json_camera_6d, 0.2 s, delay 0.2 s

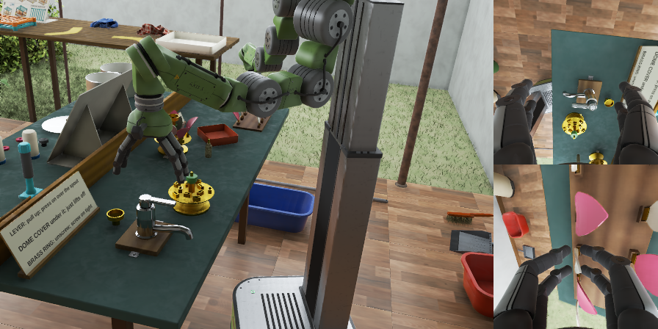R 80 -267 2249, 28 90 34, -93 16 32, 13, tips 18 -14 146, 18 14 147, -18 14 147, -18 -14 147. L -215 13 1097, -6 90 44, -98 -13 13, 126, tips 18 74 147, 18 -74 147, -18 -74 147, -18 74 147. Base. Camera 796, 6 -90 -43
{"right": {"position": [0.080, -0.267, 2.249], "rotation": [-0.234, 0.410, -0.881, -0.932, 0.165, 0.324], "gripper": 0.013, "thumb": [0.018, -0.014, 0.146], "index": [0.018, 0.014, 0.147], "middle": [-0.018, 0.014, 0.147], "ring": [-0.018, -0.014, 0.147]}, "left": {"position": [-0.215, 0.013, 1.097], "rotation": [-0.172, 0.421, -0.891, -0.983, -0.129, 0.129], "gripper": 0.126, "thumb": [0.018, 0.074, 0.147], "index": [0.018, -0.074, 0.147], "middle": [-0.018, -0.074, 0.147], "ring": [-0.018, 0.074, 0.147]}, "base": [0.000, 0.000, 0.000]}

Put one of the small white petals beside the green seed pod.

{"right": {"position": [0.081, -0.266, 2.249], "rotation": [-0.242, 0.408, -0.880, -0.929, 0.163, 0.331], "gripper": 0.000, "thumb": [0.018, -0.007, 0.146], "index": [0.018, 0.006, 0.147], "middle": [-0.018, 0.005, 0.147], "ring": [-0.018, -0.005, 0.147]}, "left": {"position": [-0.215, 0.013, 1.097], "rotation": [-0.172, 0.422, -0.890, -0.983, -0.130, 0.129], "gripper": 0.126, "thumb": [0.018, 0.074, 0.147], "index": [0.018, -0.074, 0.147], "middle": [-0.018, -0.074, 0.147], "ring": [-0.018, 0.074, 0.147]}, "base": [0.000, 0.000, 0.000]}
